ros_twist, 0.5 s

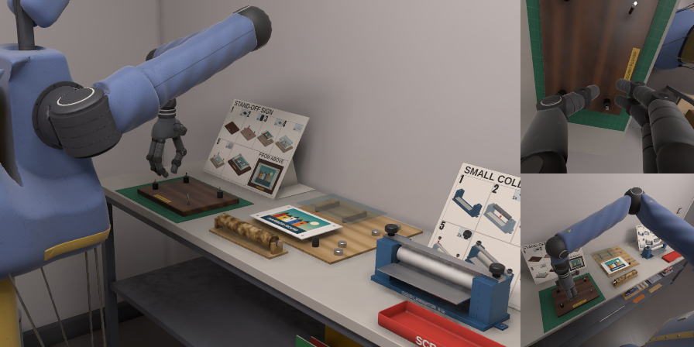R 614 235 103, 1 1 -100, -100 -9 -1, 27, tips 0 -25 177, 15 24 178, -15 24 178. Camera -677 -1639 766, 64 71 -29, 74 -67 1

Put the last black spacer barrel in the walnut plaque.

twist: {linear: {x: 0.029, y: -0.280, z: 0.004}, angular: {x: 0.00, y: 0.00, z: 0.04}}
gripper: {position: 0.027}
thumb: {thumb_x: 0.000, thumb_y: 0.000, thumb_z: 0.000}
index: {index_x: 0.000, index_y: 0.000, index_z: 0.000}
middle: {middle_x: 0.000, middle_y: 0.000, middle_z: 0.000}
